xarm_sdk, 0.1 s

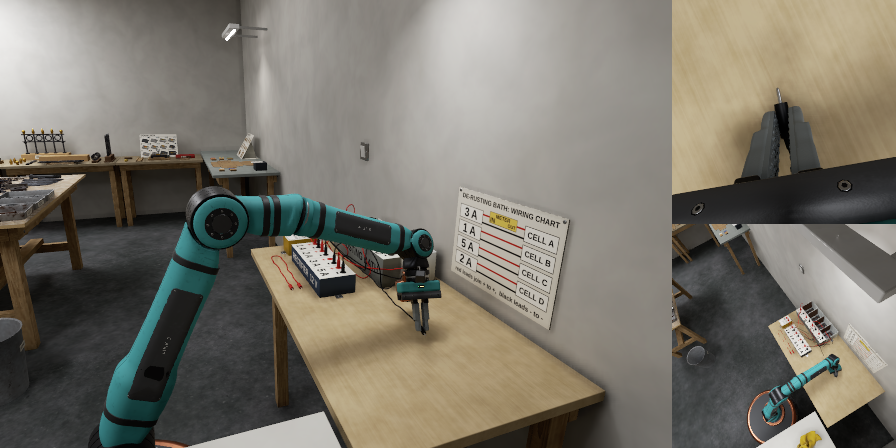R 802 -186 41, -17 -41 -90, -92 40 -1, 10. Camera 76 -890 619, 51 81 -28, 85 -53 1
arm.set_servo_cartesian([802.1, -185.9, 41.4, -179.3, -26.4, -114.0])
arm.set_gripper_position(79)

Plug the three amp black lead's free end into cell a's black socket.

arm.set_servo_cartesian([809.6, -155.9, 99.1, -172.8, -26.5, -119.6])
arm.set_gripper_position(2)
